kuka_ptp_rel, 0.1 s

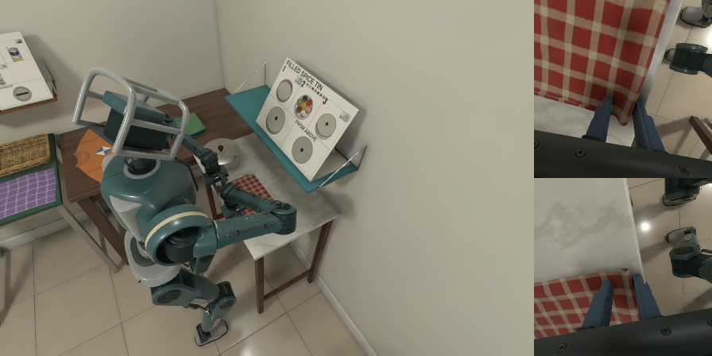R joints 79 10 -115 112 61 -72 21, 307 7 15, 13 1 -99, -99 0 -13, 28. L joints 42 60 -79 130 45 -79 162, 308 216 15, 13 0 -99, -99 -2 -13, 28. Torso joints 427. Base. Camera 47 -676 1084, 34 58 -74, 87 -50 1

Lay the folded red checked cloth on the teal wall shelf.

R: PTP_REL {A1 -0.01, A2 -0.05, A3 0.07, A4 0.17, A5 0.02, A6 -0.11, A7 0.15}
R: GRIP(20.0)
L: PTP_REL {A1 -0.03, A2 0.09, A3 0.02, A4 0.24, A5 -0.07, A6 -0.11, A7 0.12}
L: GRIP(20.0)
